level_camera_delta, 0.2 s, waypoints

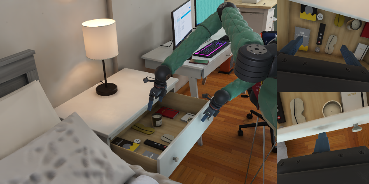R 344 973 1515, -41 87 28, 56 0 83, 0. L 48 807 1447, -22 97 14, 56 1 83, 110. Camera 1111, -3 45 89, 100 6 0

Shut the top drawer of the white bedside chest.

R479500515501500501500 L501500500
